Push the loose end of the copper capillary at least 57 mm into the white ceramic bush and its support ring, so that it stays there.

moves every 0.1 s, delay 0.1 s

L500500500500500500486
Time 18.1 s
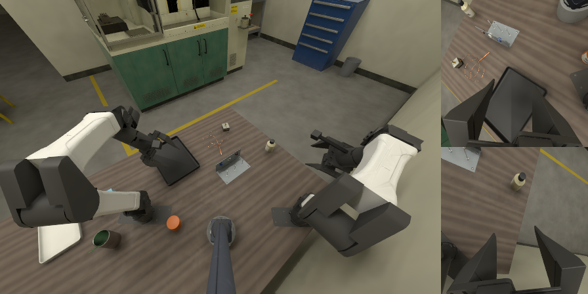C553 R583622335482589543540467585075 L454621332560579512458543420075

L503503511502501504500
R499500500 L508507527505502509477
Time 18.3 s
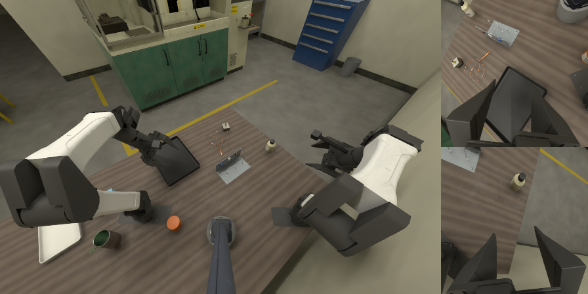C553 R583622335482589543540467585075 L454621332560579512458543420062

L519512542510506514500
L532514555515511515486
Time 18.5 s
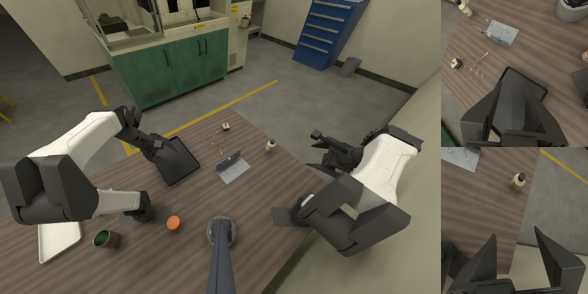C553 R583622335482589543540467585075 L456622333558581510455542421048

R500500500 L541518562518513515500
L548521564520514514486
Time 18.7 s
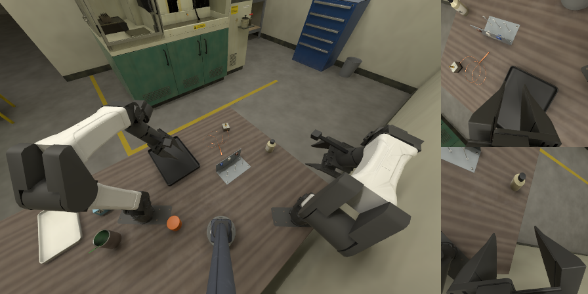C553 R583622335482589543540467586075 L461624339553584510446543427034

L549525564520515514500
L549528562520516515500
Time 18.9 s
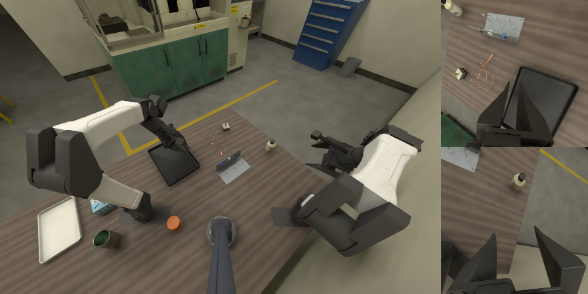C553 R583622335482589543540467586075 L468627346549586511437544436020

L545530557517516517500
L539532548512516520500
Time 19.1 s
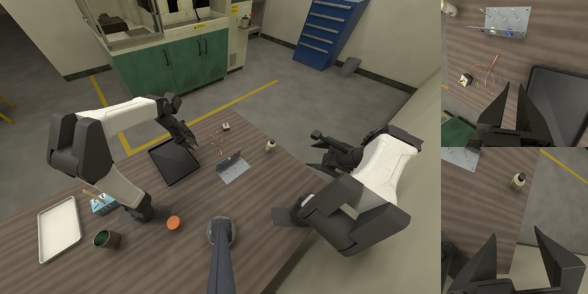C553 R583622335482589543540467585075 L476632353545588513429544445020

L533532538507516523500
L529531531501515526500
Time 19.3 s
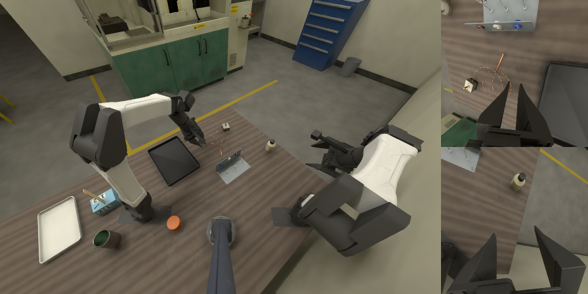C553 R583622335482589543540467586075 L485637362537592514420540455020

L527529527496515528500
L526529525493515529500
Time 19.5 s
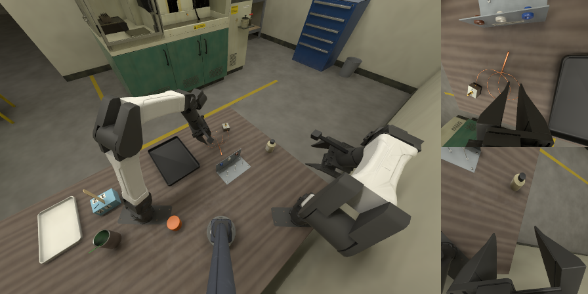C553 R583622335482589543540467586075 L489640366531594514415534459020

L523529523491514529500
L520528520491514528500
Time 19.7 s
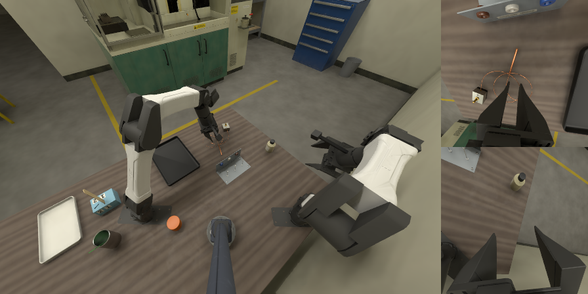C553 R583622335482589543540467586075 L496643372522597512410525465020

L512527511491511525500
L502524501491507520500
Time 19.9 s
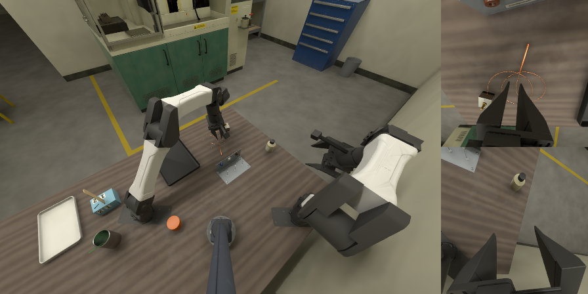C553 R583622335482589543540467586075 L504646380512599511405515471020

L490520489
hold
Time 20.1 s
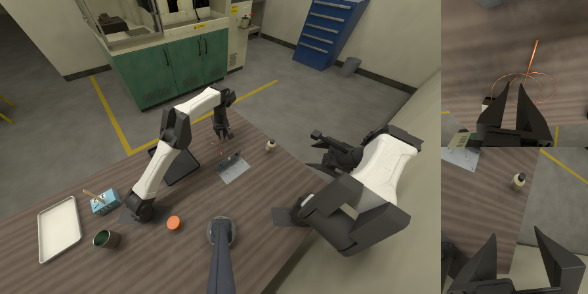C553 R583622335482589543540467586075 L505649381507599510404510473020

L487507488494501508500
hold
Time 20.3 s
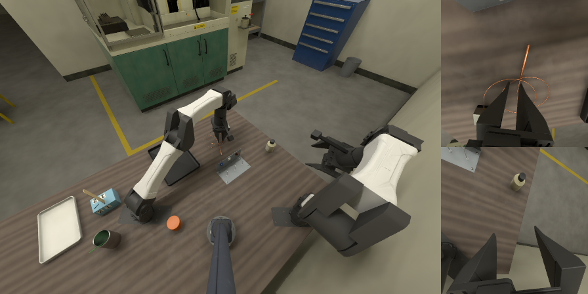C553 R583622335482589543540467586075 L502651378501600505404503473020

hold
L500499501501501500500
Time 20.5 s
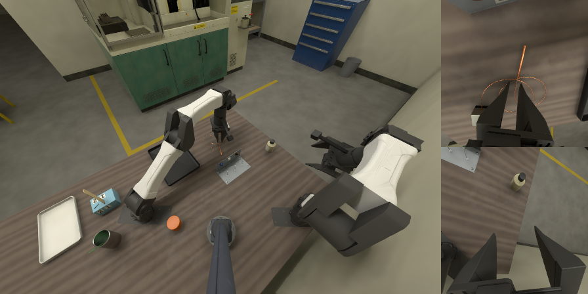C553 R583622335482589543540467586075 L501652377499600502404500473020

L500495502505499498500
L499491502508497495500
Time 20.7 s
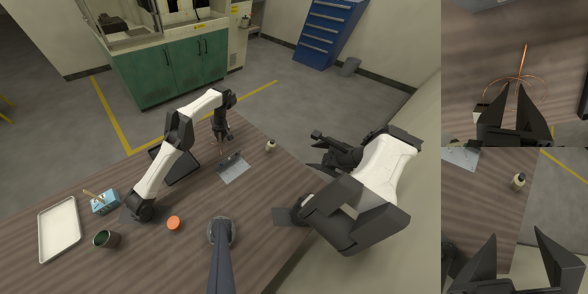C553 R583622335482589543540467586075 L501652377499600502404499473020

L496488500509496495500
L499481504
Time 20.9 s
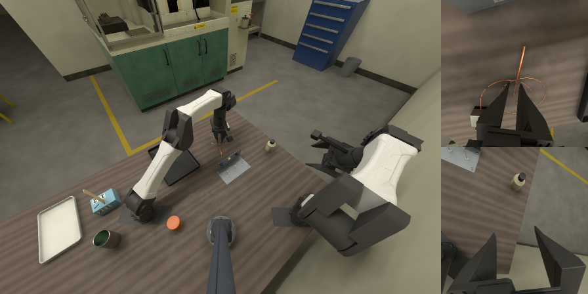C553 R583622335482589543540467586075 L499654374497600500404497472020

hold
L505488510
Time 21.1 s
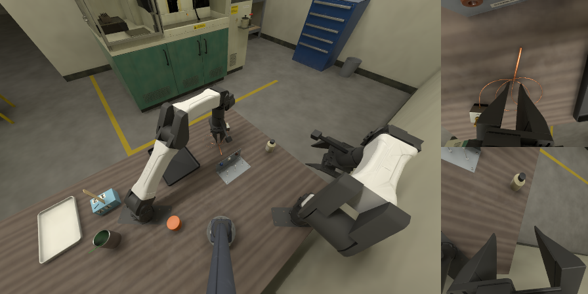C553 R583622335482589543540467586075 L499651375500600504404501471020

hold
hold
